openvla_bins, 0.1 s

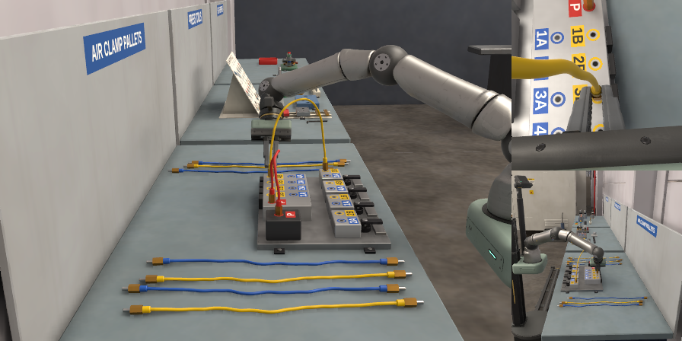R 41 -21 1547, -2 94 -35, -100 -1 2, 11. Base. Camera 552, -2 -95 -30

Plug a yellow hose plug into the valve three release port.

128 130 129 128 128 129 0 128 128 128
